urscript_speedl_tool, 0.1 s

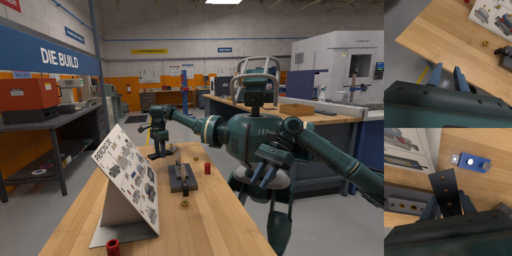R -170 355 983, -1 100 1, -58 -1 82, 50. L 199 328 608, -57 76 -30, -46 1 89, 29. Base. Camera 445, -1 23 97, 100 4 0

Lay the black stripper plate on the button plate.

speedl(in_tool([0.008, -0.043, -0.002, 0.00, 0.00, -0.70]), a=5) # right
rq_move(163) # right
speedl(in_tool([0.000, 0.000, 0.000, 0.00, 0.00, 0.00]), a=5) # left
rq_move(188) # left
set_base([0.000, 0.000, 0.00])
